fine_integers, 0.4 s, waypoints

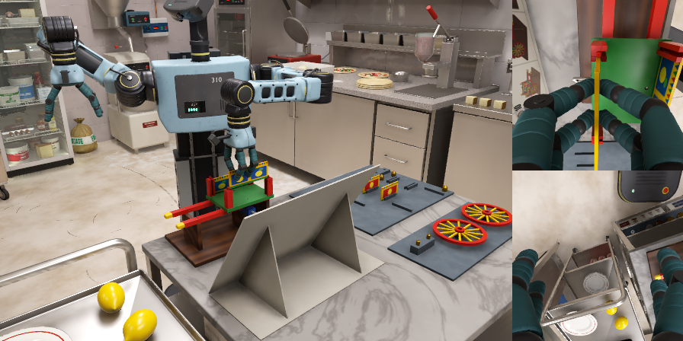R 263 -395 364, 0 0 -100, 0 100 0, 112, tips 19 -66 131, 19 66 131, -19 66 131, -19 -66 131. L 470 24 208, 0 1 -100, -94 -34 -1, 0, tips 18 7 130, 19 -7 130, -19 -7 131, -19 6 130. Base. Camera 1523 -227 645, -90 25 -37, 28 96 -2
26336,-39532,36443,15,-31399,-49,11170,1857,-6585,13116,1857,6571,13121,-1857,6571,13121,-1857,-6569,13121,46992,2352,20798,-25617,18059,26,0,1810,652,12991,1857,-725,13032,-1857,-730,13053,-1857,645,13041,0,0,0

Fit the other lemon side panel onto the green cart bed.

26337,-39543,36438,15,-31397,-50,11170,1858,-6583,13116,1857,6567,13122,-1857,6567,13122,-1857,-6567,13122,46913,2236,20208,-25613,18061,29,29,1812,-1124,12002,1857,2069,11232,-1857,2147,11139,-1857,-2217,11140,-1,12,1
